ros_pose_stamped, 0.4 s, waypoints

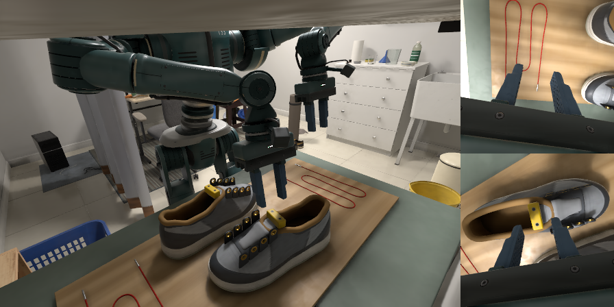R 547 -96 158, 25 -1 -97, -8 -100 -1, 40. L 433 170 215, 21 1 -98, 3 -100 0, 40. Base. Camera 832 -354 447, -77 46 -45, 53 85 -6
right_pose: {position: {x: 0.5465, y: -0.0956, z: 0.1585}, orientation: {x: -0.991, y: 0.043, z: -0.125, w: 0.001}}
right_gripper: {position: 0.0395}
left_pose: {position: {x: 0.4335, y: 0.1698, z: 0.2150}, orientation: {x: -0.994, y: -0.015, z: -0.104, w: 0.002}}
left_gripper: {position: 0.0402}
base: {forward: 0.0000, left: 0.0000, turn_left: 0.000}

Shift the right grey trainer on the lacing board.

right_pose: {position: {x: 0.5122, y: -0.1655, z: 0.1913}, orientation: {x: -0.992, y: 0.034, z: -0.118, w: 0.002}}
left_pose: {position: {x: 0.4082, y: 0.0212, z: 0.1961}, orientation: {x: -0.993, y: -0.040, z: -0.112, w: 0.003}}
base: {forward: -0.0002, left: -0.0001, turn_left: 0.000}
